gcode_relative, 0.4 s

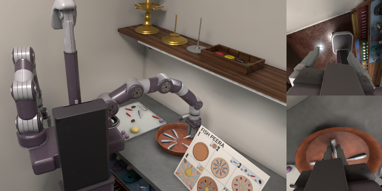R 1 -710 37, 0 1 -100, -100 0 0, 19. L 292 128 137, -1 0 -100, -26 -97 0, 94. Base. Camera -1173 246 1118, 78 -40 -48, -45 -89 3

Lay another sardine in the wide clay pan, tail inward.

T1 G91 G1 X-0.5 Y0.3 Z-11.7 A-0.3 B0.1 C0.0 S34.3
